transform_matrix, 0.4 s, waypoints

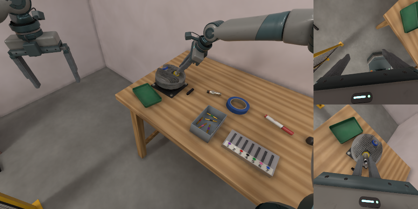R 795 -321 160, 42 28 -86, 86 -43 28, 19. L 663 225 270, 0 0 -100, 0 -100 0, 128. Camera 135 -20 618, 67 -17 -72, -24 -97 0
right matrix: 0.296 0.859 0.419 0.795 0.857 -0.432 0.280 -0.321 0.421 0.276 -0.864 0.160; gripper: 0.019
left matrix: 1.000 0.001 -0.002 0.663 0.001 -1.000 0.001 0.225 -0.002 -0.001 -1.000 0.270; gripper: 0.128

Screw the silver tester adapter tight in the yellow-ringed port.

right matrix: 0.291 0.860 0.420 0.793 0.859 -0.428 0.280 -0.322 0.420 0.279 -0.863 0.162; gripper: 0.050
left matrix: 1.000 0.001 -0.001 0.663 0.001 -1.000 0.000 0.225 -0.001 0.000 -1.000 0.270
